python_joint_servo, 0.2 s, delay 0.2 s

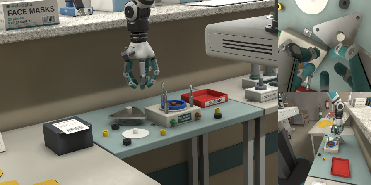R joints -11 49 95 0 36 38, 614 109 142, 1 0 -100, 89 -45 1, 36, tips 0 -26 147, 25 -8 147, 15 21 146, -16 21 146, -25 -8 146. Torso joints 799. Base. Camera -678 972 532, 81 -53 -26, -56 -82 -6
arm.servo_j([-0.192, 0.853, 1.659, 0.001, 0.621, 0.658])
arm.gripper.move(0.036)
arm.move_thumb(0.000, -0.026, 0.147)
arm.move_index(0.025, -0.008, 0.147)
arm.move_middle(0.015, 0.021, 0.146)
arm.move_ring(-0.016, 0.021, 0.146)
arm.move_little(-0.025, -0.008, 0.146)
torso.move(0.799)
base.move(0.000, 0.000, 0.000)

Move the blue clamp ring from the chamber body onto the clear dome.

arm.servo_j([-0.064, 0.720, 1.883, -0.004, 0.538, 0.146])
arm.move_middle(0.015, 0.021, 0.147)
arm.move_little(-0.025, -0.009, 0.146)
